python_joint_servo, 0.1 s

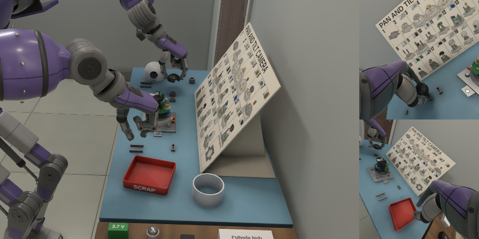R joints 143 67 -114 107 94 -47 5, 540 -242 151, -1 0 -100, 82 57 0, 5, tips 15 32 124, 16 61 125, 7 44 74, -10 40 66. L joints 140 52 -124 118 50 -62 90, 541 202 78, 0 0 -100, -99 -17 0, 22, tips 15 -22 124, 15 -73 125, 6 -44 66, -10 -41 58. Torso joints 351. Base. Camera 721 -887 633, -11 83 -55, 98 17 6
right.servo_j([2.492, 1.167, -1.985, 1.875, 1.632, -0.815, 0.093])
right.gripper.move(0.005)
right.move_thumb(0.015, 0.032, 0.124)
right.move_index(0.016, 0.061, 0.125)
right.move_middle(0.007, 0.044, 0.074)
right.move_ring(-0.010, 0.040, 0.066)
left.servo_j([2.436, 0.899, -2.166, 2.053, 0.873, -1.077, 1.577])
left.gripper.move(0.022)
left.move_thumb(0.015, -0.022, 0.124)
left.move_index(0.015, -0.073, 0.125)
left.move_middle(0.006, -0.044, 0.066)
left.move_ring(-0.010, -0.041, 0.058)
torso.move(0.351)
base.move(0.000, 0.000, 0.000)

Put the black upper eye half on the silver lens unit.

right.move_middle(0.007, 0.043, 0.073)
left.servo_j([2.450, 0.922, -2.161, 2.056, 0.899, -0.969, 1.411])
left.gripper.move(0.007)
left.move_thumb(0.016, -0.029, 0.123)
left.move_index(0.016, -0.065, 0.124)
left.move_middle(0.006, -0.045, 0.066)
left.move_ring(-0.010, -0.041, 0.059)
